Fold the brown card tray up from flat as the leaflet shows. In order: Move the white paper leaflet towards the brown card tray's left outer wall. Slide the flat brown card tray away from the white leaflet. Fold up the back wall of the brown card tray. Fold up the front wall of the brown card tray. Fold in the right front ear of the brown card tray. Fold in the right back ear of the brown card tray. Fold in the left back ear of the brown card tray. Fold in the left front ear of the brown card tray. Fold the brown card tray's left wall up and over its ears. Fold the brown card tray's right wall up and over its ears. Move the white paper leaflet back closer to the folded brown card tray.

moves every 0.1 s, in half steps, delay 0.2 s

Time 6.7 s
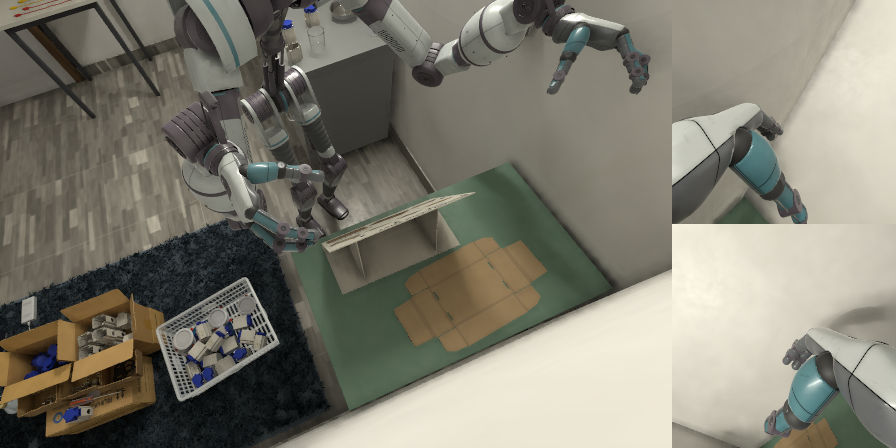C562 R477627327595531496493509401091t522502653i530613655m506614654e414718381 L624634399483537409408526528119t521513652i530370654m506370654e569711517

R441588505516480512500t500504500i500499500m500499500e392518543
R448592506517478513500t500515499i500492499m500495499e402514546
R454592508517478511500t500501500i500498500m500498500e395506548
R463598509519478512500t500499500i500499500m500499500e407506550
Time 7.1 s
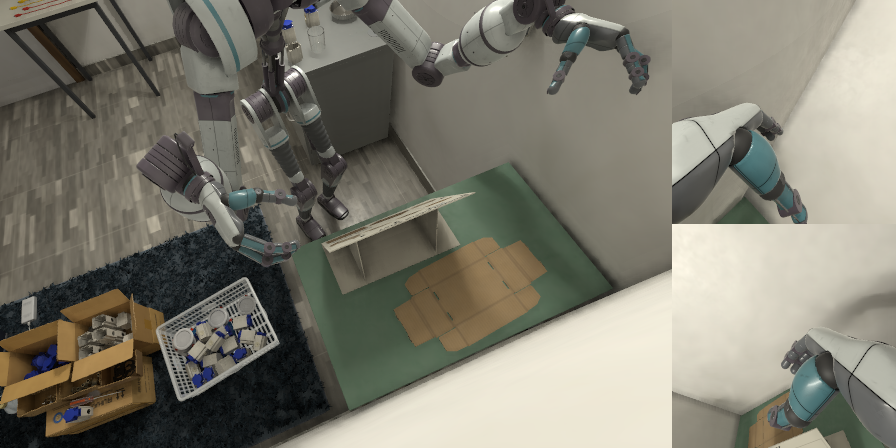C562 R464645329592538513506520402072t522512653i530604655m506605654e396724391 L624633399483537409408526528119t521513652i530370654m506370654e569711517

R468600509517478513500t500496500i500501500m500498500e437506543
R475600506518476513500i500499500m500498500e454504538
R482606504518476513500t500501500e426490531
R489604502518476513500e429484521
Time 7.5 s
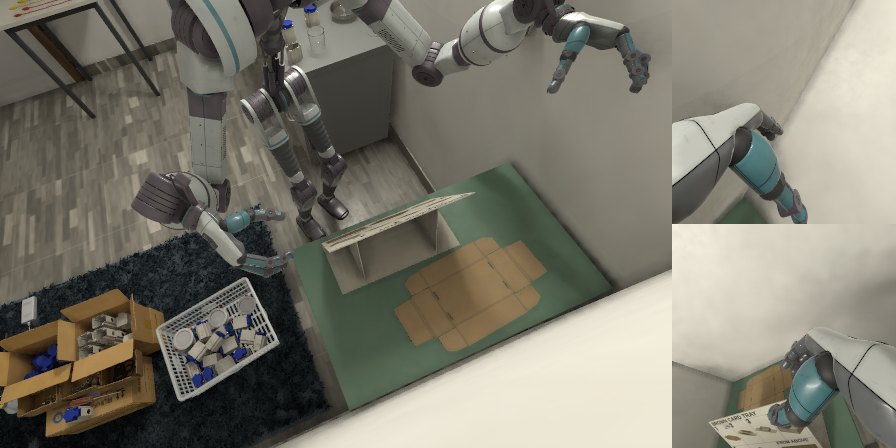C562 R456667331584542533520533408066t522515653i530601655m506602654e379726402 L624633399483537409408526528119t521513652i530370654m506370654e569711517

R493606502518478513500
R504604505511484508500
R516602512506492505500
R529592522
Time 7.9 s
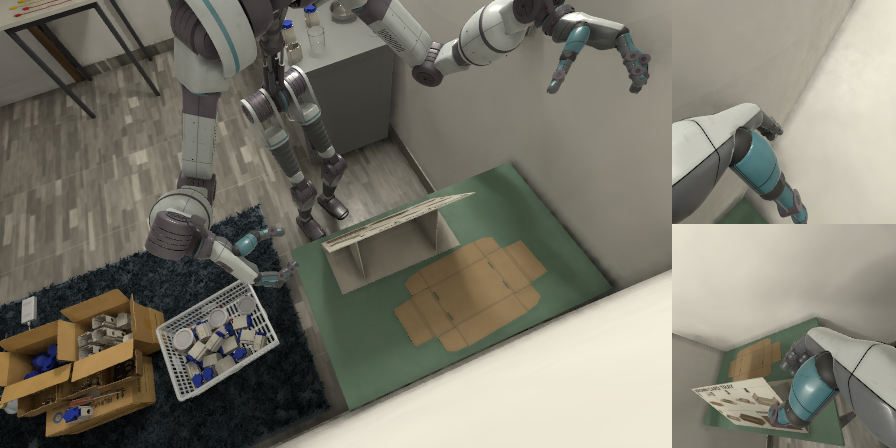C562 R453689333573543553532547418065t522516653i530600655m506601654e367725407 L624633399483537409408526528119t521513652i530370654m506370654e569711517

R537582528e518528556
R540574530e523528555
R538566529
R527540518
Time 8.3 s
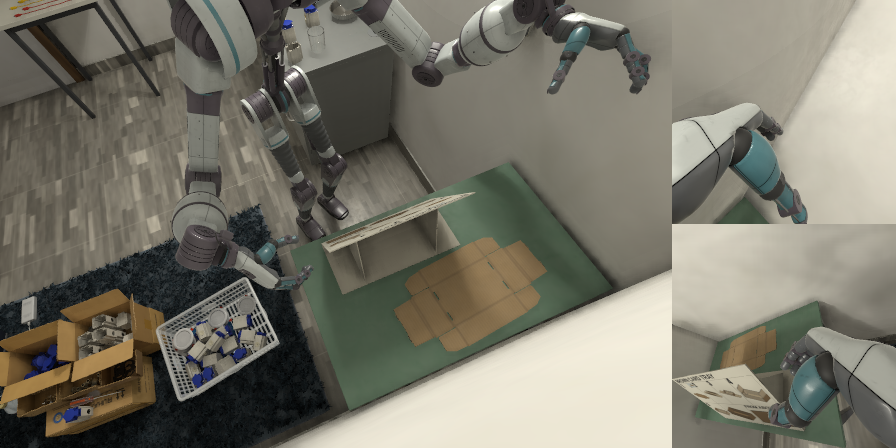C562 R459709338571543555533549419064t522516653i530600655m506601654e368729418 L624633399483537409408526528119t521513652i530370654m506370654e569711517

hold
R500500500
hold
R502502501t500501500i500498500m500499500
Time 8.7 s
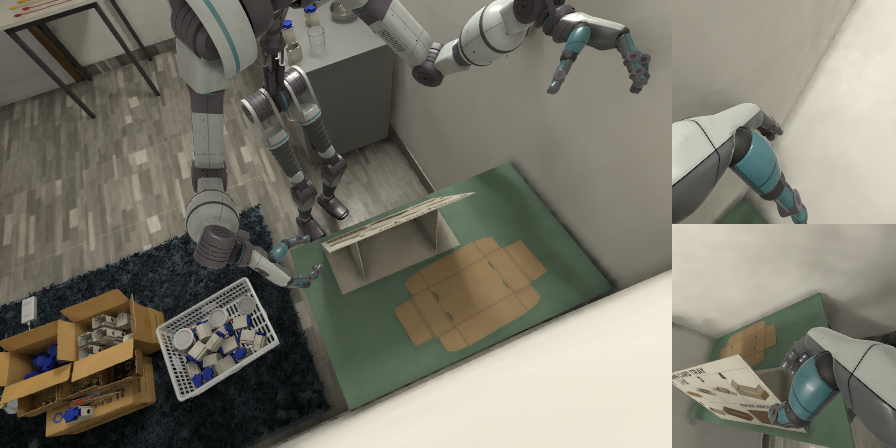C562 R464716341571543555533549419064t522516653i530600655m506601654e371732425 L624633399483537409408526528119t521513652i530370654m506370654e569711517

R514508511t500505500i500495500m500495500
R527516521i500495500
R532520524t500504500i500495500m500495500
R532518524t500504500i500495500m500495500
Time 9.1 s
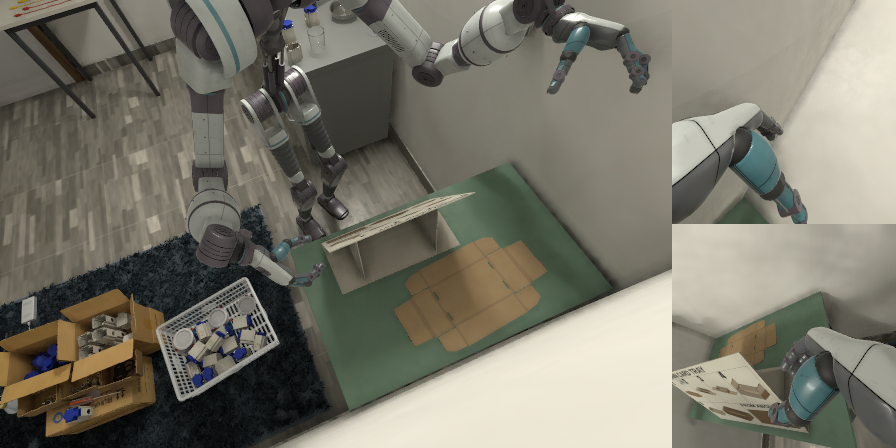C562 R466717342571544555533549419059t522518653i530597655m506598654e371733425 L624633399483537409408526528119t521513652i530370654m506370654e569711517

R532520524i500495500m500495500
R533520525t500504500i500494500m500495500
R533520525t499504500i500494500m500496500
R530516523t499504500i500494500m500496500e520510523
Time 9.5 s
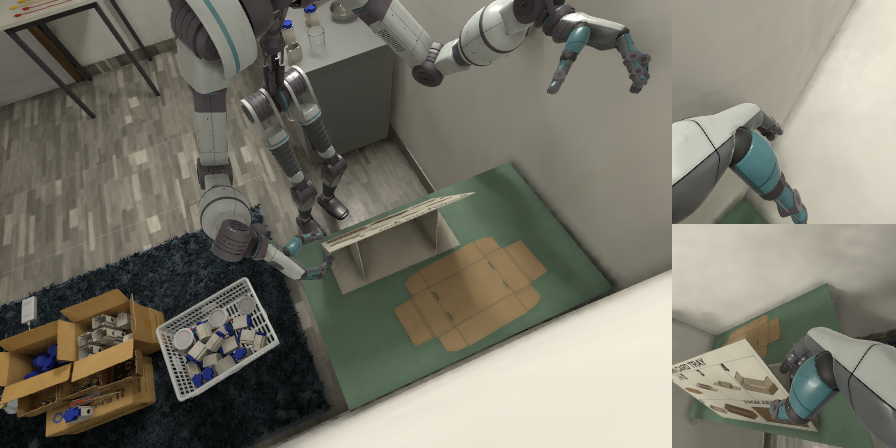C562 R473722348571544555533549419048t522523653i530591655m506591654e374735430 L624633399483537409408526528119t521513652i530370654m506370654e569711517

R519512515t500504500i500494500m500496500
Rt500504500i500494500m500496500
Rt500504500i500494500m500496500
Rt500504500i500494500m500496500
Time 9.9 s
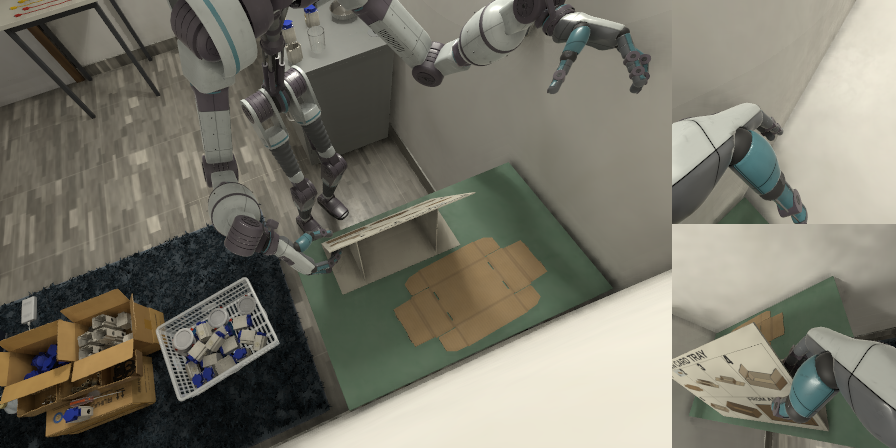C562 R478725352571544555533549419037t521527653i530583655m506586654e377737434 L624633399483537409408526528119t521513652i530370654m506370654e569711517

Rt500505500i500494500m500496500
Rt500505500i500494500m500496500
Rt500505500i500494500m500496500
Rt500505500i500494500m500496500
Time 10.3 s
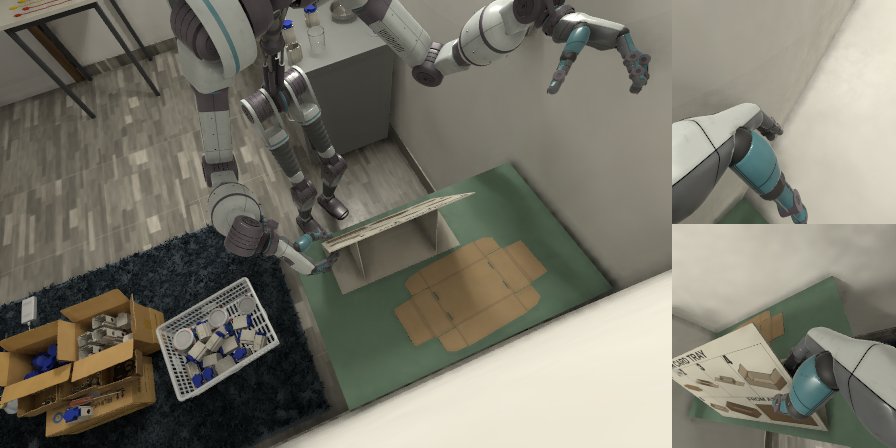C562 R478725352571544555533549419025t521532653i530575655m506581654e377737434 L624633399483537409408526528119t521513652i530370654m506370654e569711517

Rt500505500i500493499m500496500
Rt500505500i500493499m500496500
Rt500505500i500499499m500496500
Rt500505500m500495500
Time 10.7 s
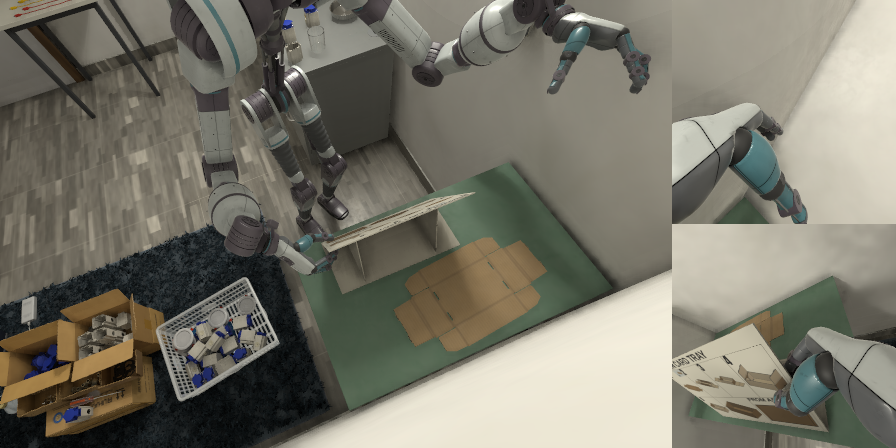C562 R478725352571544555532549419013t522539653i530568655m506576654e377737434 L624633399483537409408526528119t521513652i530370654m506370654e569711517

Rt500505500i500502500m500495500
Rt500505500m500495500
Rt500505500i500501500m500495500
Rt499500500i500501500m500495500
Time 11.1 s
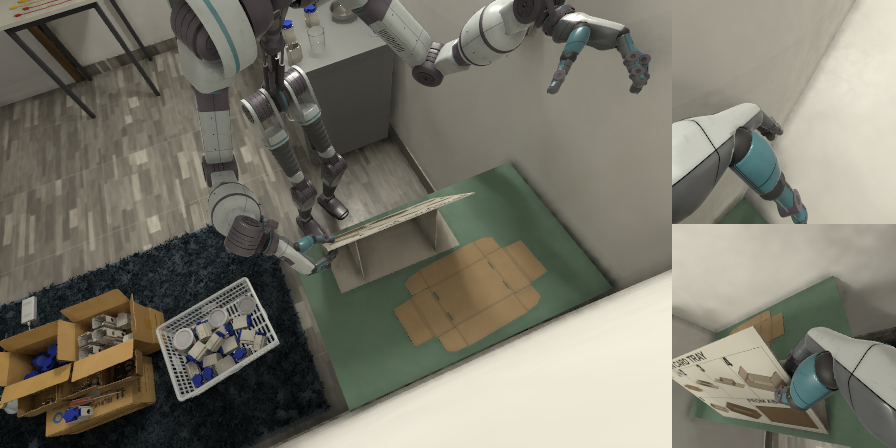C562 R478725352571544555533549419004t522544653i530568654m506570654e377737434 L624633399483537409408526528119t521513652i530370654m506370654e569711517

R500500500t500503499i500499500m500500499 L500500500
Rt500509497i500494499m500500499
Rt501516495i500490497m500498498
R509498504t501517494i500490496m500495498
R521496509t502517494i499489496m500494498
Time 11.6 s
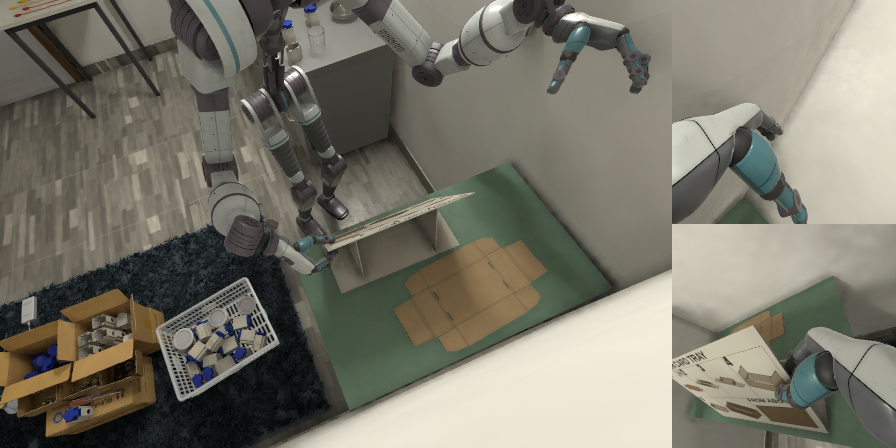C562 R478725352571544555533549419000t522547653i530567654m506568654e377737434 L624633399483537409408526528119t521513652i530370654m506370654e568711517

R536496515
R547498521
R561498526
R571498529
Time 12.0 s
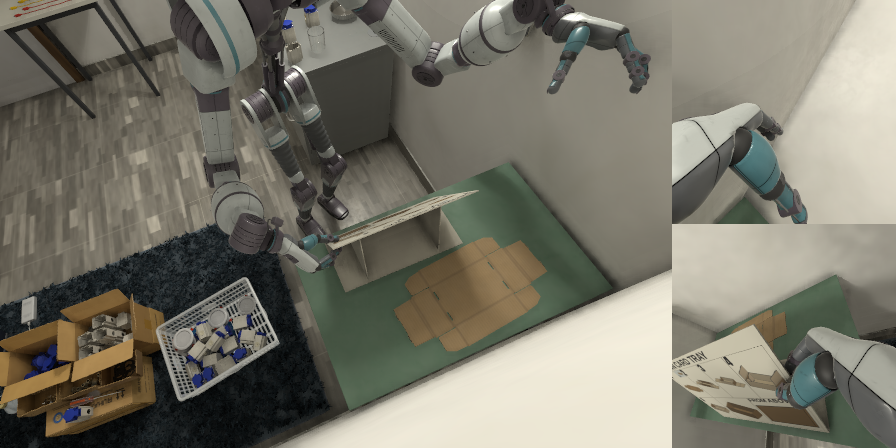C562 R482724353571544555532549419000t522549653i529567654m506567654e379737434 L624633399483537409408526528119t521513652i530370654m506370654e569711517

R583498533
R592498537e533506490
R597498541e528502483
R601498542e533502483
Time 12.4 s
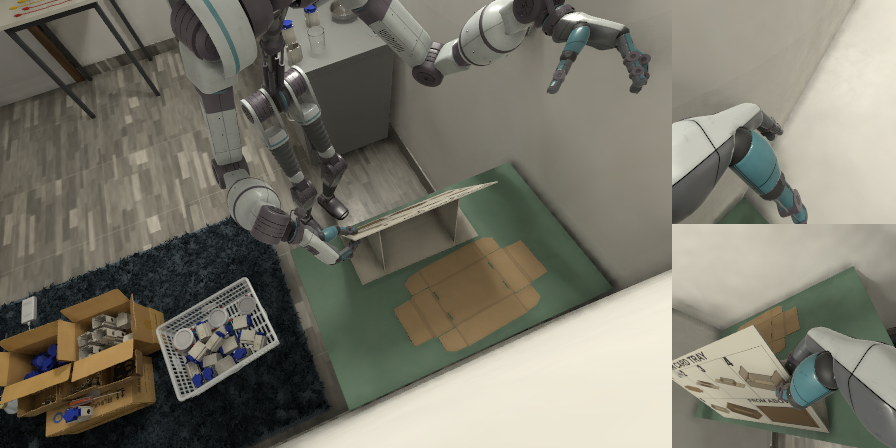C562 R497724359571544555533549419000t522548653i529567654m506567654e387739434 L624633399483537409408526528119t521513652i530370654m506370654e569711517

R603498543e531498473
R600498544e541502479
R595498540e536498472
R594500539e539498472
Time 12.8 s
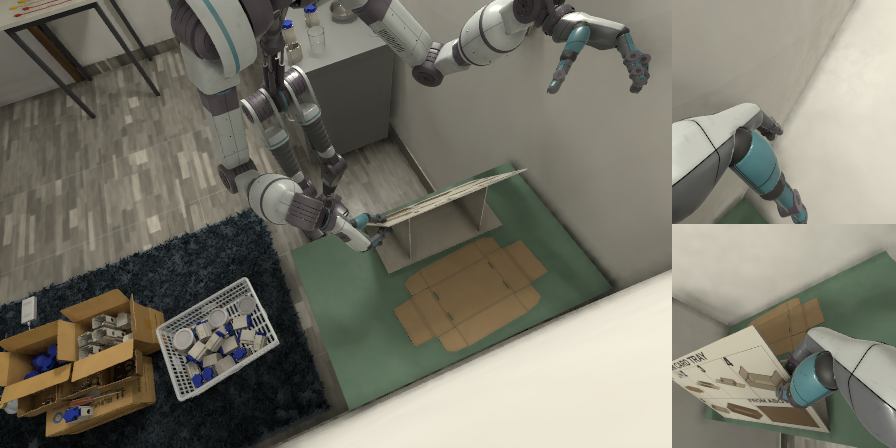C562 R519724368571544555533549419000t522548653i529567654m506567654e394739429 L624633399483537409408526528119t521513652i530370654m506370654e569711517

R583498533e545498481
R571500532e532496474
R561498526e523492473
R548500519e525496487
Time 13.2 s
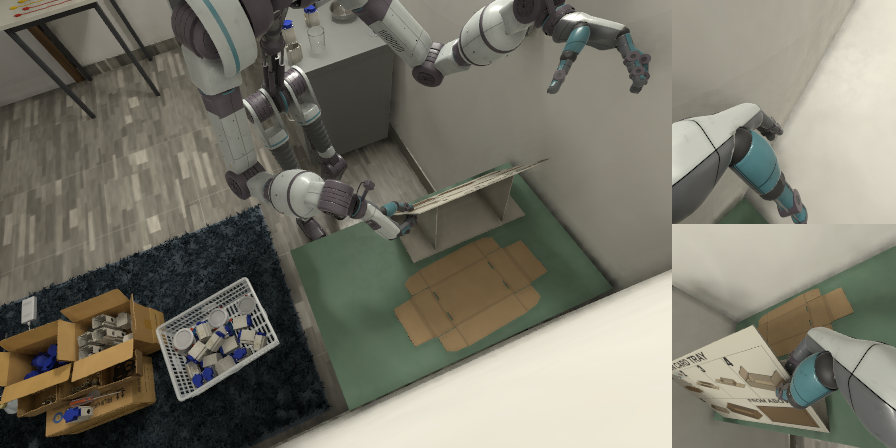C562 R538724376571544555533549419000t522548653i529567654m506567654e403739424 L624634399483538409408526528119t521513652i530370654m506370654e569711517

R538502516e520496487
R530504513e512498487
R520504507e508498493
R508502503
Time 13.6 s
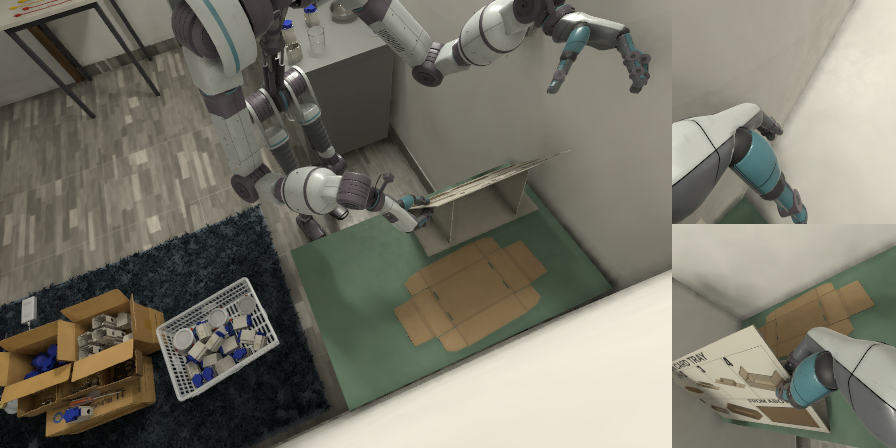C562 R549724381571544555532549419000t522548653i529567654m506567654e408738420 L624633399483537409408526528119t521513652i530370654m506370654e569711517

hold
hold
R497498500t501514496i500490496m500495498
R496500499t501506498i500495498m500498499
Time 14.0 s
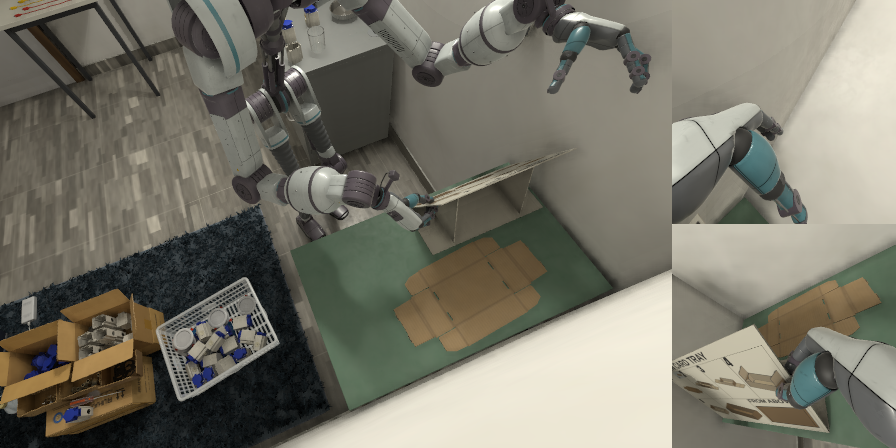C562 R552725382571544555532549419000t522548653i529567654m506567654e409737419 L624633399483537409408526528119t521513652i530370654m506370654e569711517

Rt501500500i500501500m501500500
R497498498t500499500m500501500
R497498498i500501500m500501500
R492496494t500500499m500501500
